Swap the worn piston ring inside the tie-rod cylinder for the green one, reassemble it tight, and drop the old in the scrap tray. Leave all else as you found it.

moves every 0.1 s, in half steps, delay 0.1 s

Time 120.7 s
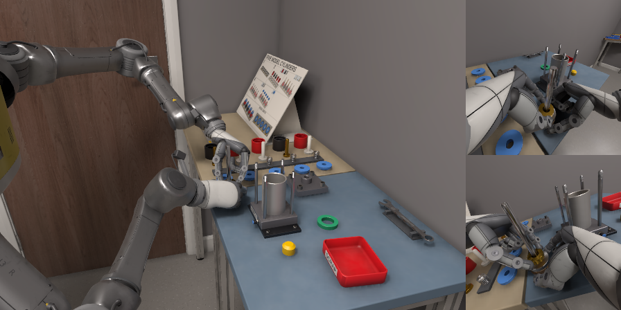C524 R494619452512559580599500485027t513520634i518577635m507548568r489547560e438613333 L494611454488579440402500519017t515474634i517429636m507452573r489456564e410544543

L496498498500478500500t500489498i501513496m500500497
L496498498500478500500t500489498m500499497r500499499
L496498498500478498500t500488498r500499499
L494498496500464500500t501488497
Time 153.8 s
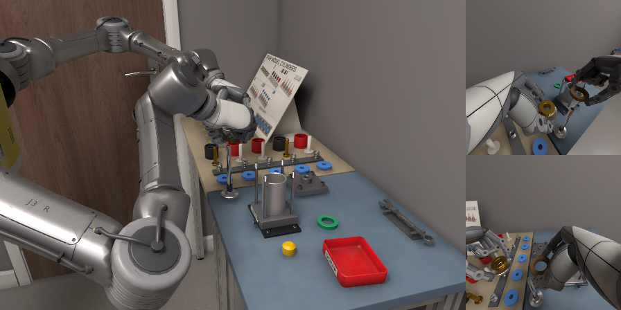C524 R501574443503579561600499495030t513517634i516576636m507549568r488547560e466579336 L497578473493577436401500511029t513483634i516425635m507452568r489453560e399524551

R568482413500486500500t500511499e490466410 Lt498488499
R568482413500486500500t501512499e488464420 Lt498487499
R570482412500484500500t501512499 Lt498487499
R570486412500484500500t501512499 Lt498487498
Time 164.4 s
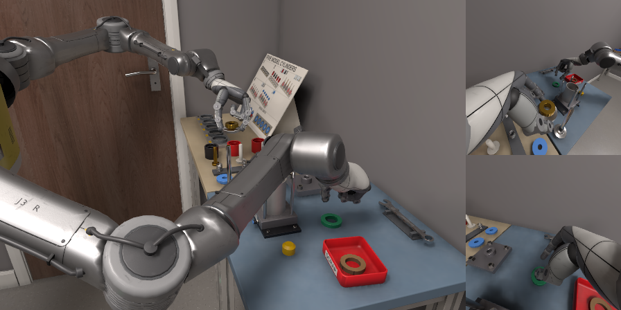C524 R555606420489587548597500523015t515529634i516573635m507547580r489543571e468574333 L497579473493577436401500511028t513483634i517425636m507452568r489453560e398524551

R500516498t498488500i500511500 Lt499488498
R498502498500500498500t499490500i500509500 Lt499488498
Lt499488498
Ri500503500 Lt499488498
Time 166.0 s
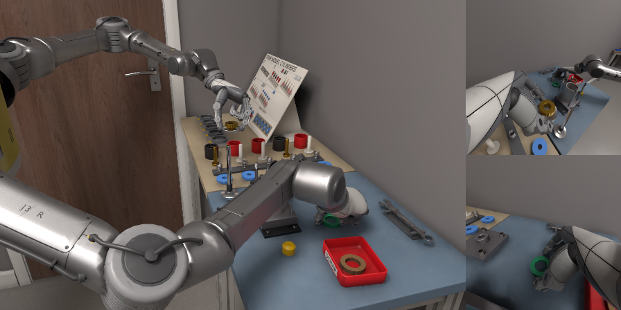C524 R555619421488587549597500524037t513514634i516587636m507547580r489544571e466580336 L497579473493577436401500511028t513483634i517425636m507452568r489453560e398524551

R498502500500500504500 Lt499488498
R498502500498500504500 Lt499488498
R498502500498500502500 Lt499488498
Lt499488498
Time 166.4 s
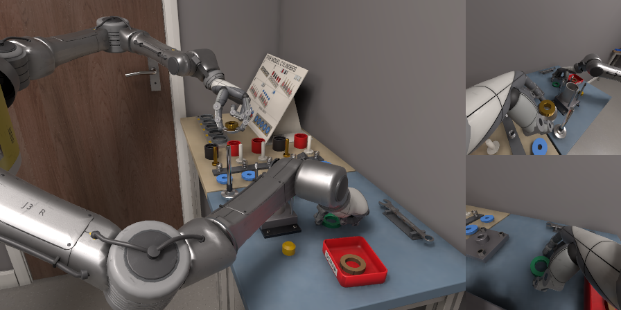C524 R556619421486587548597503524037t513514634i516587636m507547580r489544571e466579336 L497579473493577436401500511028t513483634i517425636m507452568r489453560e398524551

Lt499488498
Ri500498500 Lt499488499
Rt501503500i500495500 Lt499488499
Lt499488499
Ri500495500 Lt500488498
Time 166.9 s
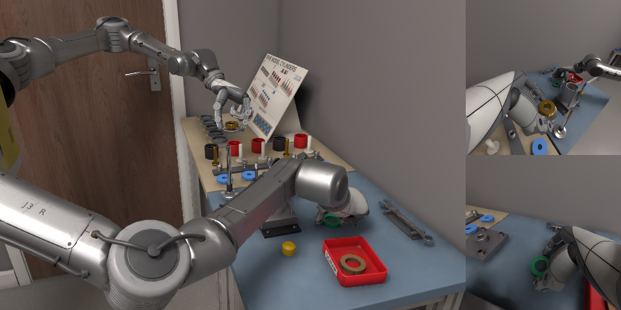C524 R556619421486587548597503524035t513514634i517585636m507547580r489544571e466579337 L497579473493577436401500511028t513483634i517425636m507452568r489453560e398524551

R498500498i500495500 Lt500488498
Rt501503500i500495500 Lt500488498
Ri500495500 Lt500488498
Rt501504500i500495500 Lt500488499
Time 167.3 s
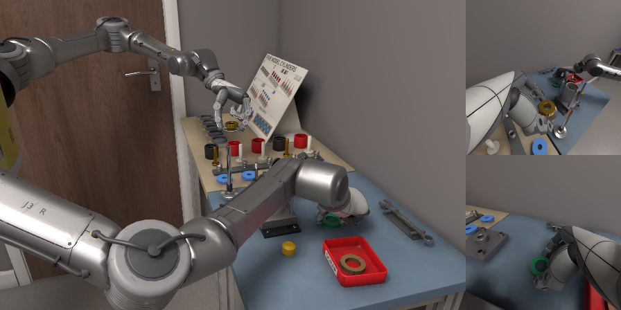C524 R556619421486587548597503524031t513517634i517580636m507547580r489544571e467579337 L497579473493577436401500511028t513483634i517425636m507452568r489453560e398524551

Rt500501500i500498500 Lt500488499
Rt500505499i500495499m500500499r500500499 Lt500488499
Rt500508499i500492498m500500496r500500497 Lt500488498
Rt500508499 Lt500488498
Rt500509499i500491498m500500496r500500497 Lt500488498
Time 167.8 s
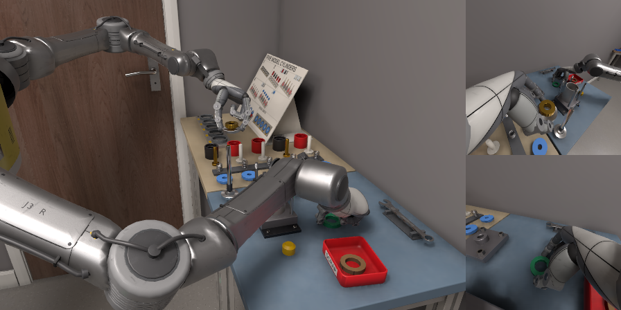C524 R556619421486587548597503524029t513518634i517579636m507547579r489544570e466579337 L497579473493577436401500511028t513483634i517425636m507452568r489453560e398524551

Rt501508499m500500497r500500497 Lt500488498
Rt500508499m500500497r500500497 Lt500488499
R496494498t500508499m500500497r500500497 Lt500488499
R496488498t500508499i501492499m500500497r500501497 Lt500488499
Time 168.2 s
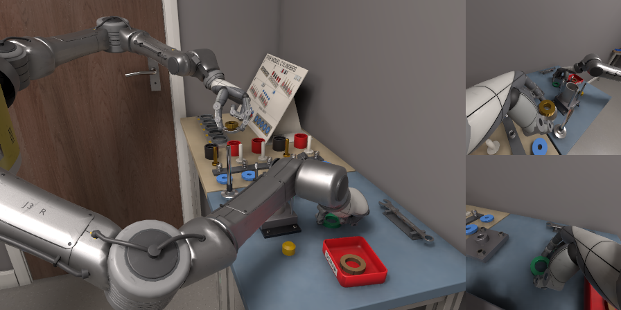C524 R556619421486587548597503524029t513518634i516578635m507547574r489544566e467579337 L497579473493577436401500511028t513483634i517425636m507452568r489453560e398524551

R498482500t500509499m500500497r500501497 Lt500488498
R500480500t500509499m500500497r500501497 Lt500488498
R498482498t500509499m500501497r500501498 Lt500488498
R498486498t500509499 Lt500488498
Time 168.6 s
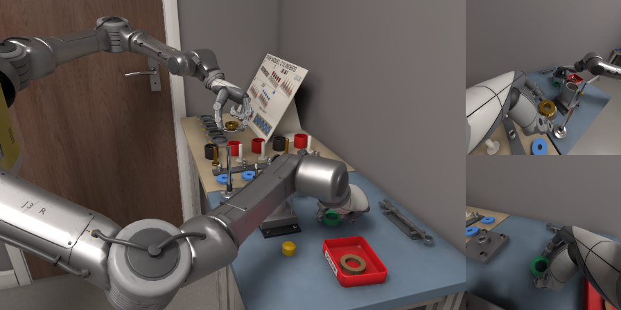C524 R556617421486587548597503524029t513518634i516578635m507547571r489545563e467578336 L497579473493577436401500511028t513483634i517425636m507452568r489453560e398524551

R498490498t500509499r500501499 Lt500488499
Rt500509499 Lt500488499
Rt499508499 Lt500488499
Rt499508499 Lt500488498
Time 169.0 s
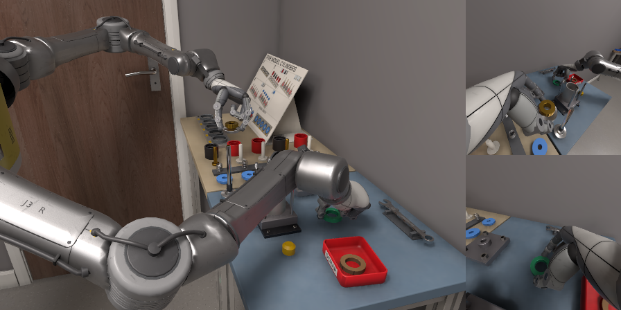C524 R556615421486587548597503524029t513518634i516578635m507548569r489546561e467577336 L497579473493577436401500511028t513483634i517425636m507452568r489453560e398524551

R494494506t499509499 Lt500488498
R485486525500502500500t499509499 Lt500488498
R474474549500506500500t499509499e505498524 Lt500488499
R464462572500510500500t499509499e506498536 Lt500488499
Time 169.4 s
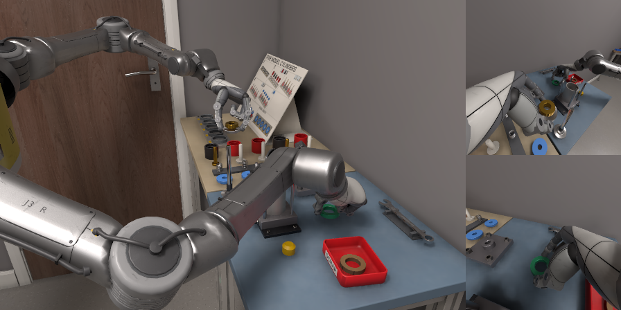C524 R554613425486587548597503522029t513518634i516578635m507548569r489546561e467577337 L497579473493577436401500511028t513483634i517425636m507452568r489453560e398524551

R456456586500510500500t499509499e506500550 Lt500488499
R455454592500510500500t499508499e505498560 Lt500488498
R455454592500512500500t499508499e505496566 Lt500488498
R450452589500512500500t499508499 Lt500488498
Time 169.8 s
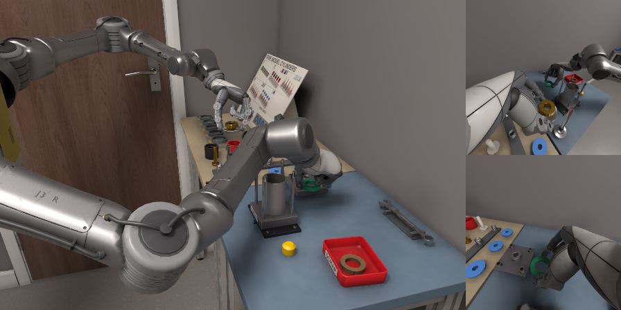C524 R545604444490587549599503515029t513518634i516578635m507548569r489546561e468577345 L497579473493577436401500511028t513483634i517425636m507452568r489453560e398524551

R442452581500512500500t499509499 Lt500488498
R429446564500512500500t499509499 Lt500488499
R416444538500512500500t499508499 Lt500488499
R406444511500512500500t498508499 Lt500488499
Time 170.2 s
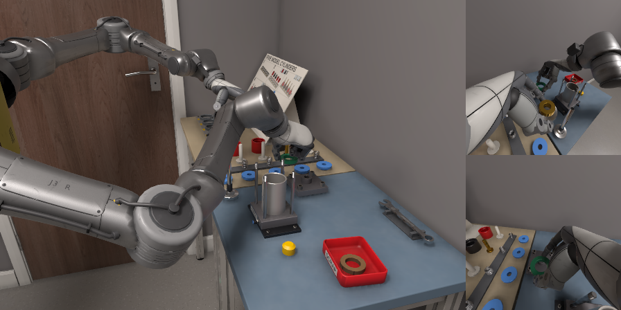C524 R532593459495587550600503505029t513518634i516578635m507548569r489546561e468577357 L497579473493577436401500511028t513483634i517425636m507452568r489453560e398524551

R401448487500512502500t498508499e498506490 Lt500488498
R401450475500510502500t498509499 Lt500488498
R402452471498510502500t498509499 Lt500488498
R402452469498510502500t498509499 Lt500488498
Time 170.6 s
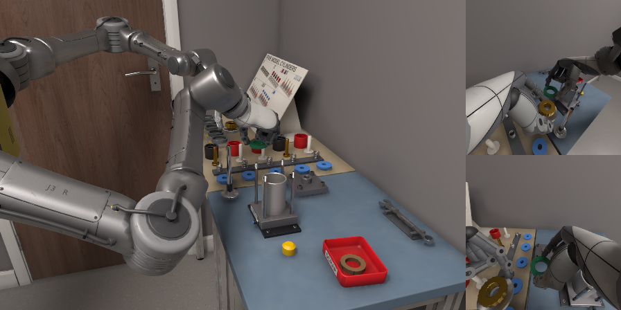C524 R512582457500586551600503495029t513518634i516578635m507548569r489546561e467579356 L497579473493577436401500511028t513483634i517425636m507452568r489453560e398524551

R413460472498508502500t498508499 Lt500488499
R437482479498504502500t498508499i501491499e498502502 Lt500488499
R461498486498502502500t498508499 Lt500488499
R484504491t498509499 Lt500488498
